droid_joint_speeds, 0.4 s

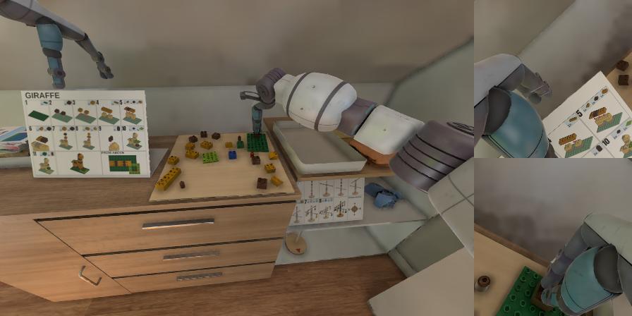R joints 123 16 -80 69 60 -69 44, 969 66 909, 0 1 -100, 98 21 0, 0, tips 22 48 154, 30 65 155, 6 65 155. L joints 113 75 -34 99 80 -98 18, 668 548 1168, 0 0 -100, -100 0 0, 119, tips 21 14 152, 30 -130 154, 6 -130 154. Torso joints 285. Base. Camera 262 18 1249, 79 16 -59, 20 -98 0

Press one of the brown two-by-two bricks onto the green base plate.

[-0.03, 0.00, 0.00, -0.01, -0.02, 0.02, 0.00, 1.00, 0.003, 0.037, -0.015, -0.002, -0.028, -0.011, 0.000, -0.019, -0.008, 0.00, -0.01, 0.00, -0.01, 0.00, 0.00, 0.00, 0.00, 0.000, 0.000, 0.000, 0.000, 0.000, 0.000, 0.000, 0.000, 0.000, 0.000, 0.000, 0.000, 0.000]
